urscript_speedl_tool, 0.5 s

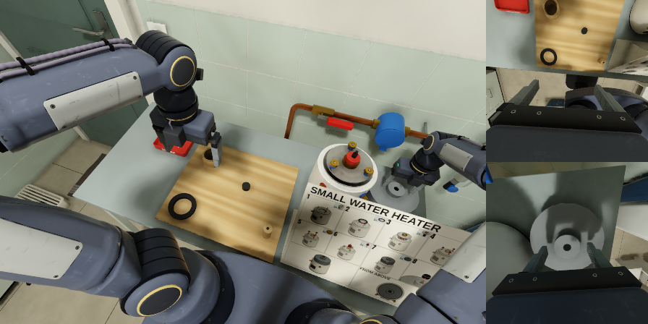R 535 727 395, 0 100 0, 94 0 -34, 78. L -113 429 318, 0 100 0, 94 0 -34, 110. Base. Head 20 56. Camera 812, 0 83 56, 100 0 0

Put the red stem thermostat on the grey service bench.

speedl(in_tool([-0.013, -0.070, -0.197, 0.00, 0.01, 0.00]), a=5) # right
rq_move(122) # right
speedl(in_tool([0.000, 0.000, 0.000, 0.00, 0.00, 0.00]), a=5) # left
rq_move(0) # left
set_base([0.000, 0.000, 0.000])
set_head([0.00, 0.00])
